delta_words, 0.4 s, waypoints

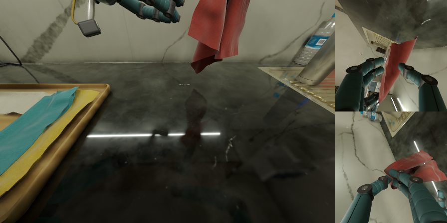R 131 -164 317, 34 70 63, -32 71 -62, 0, tips 0 -4 146, 12 3 147, -12 5 147. L 1 2 272, 91 36 21, -32 28 91, 30, tips 0 24 145, 12 -23 147, -12 -23 147. Base. Head 0 42. Camera 1053, 0 67 74, 100 0 0

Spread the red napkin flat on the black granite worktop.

R up 1 away 1 cw 1 open 1t500518490i500485492m500487494 L right 7 up 1 tipnear 1 ccw 1 tipright 1t500500500i500500500m500500500 B500500500
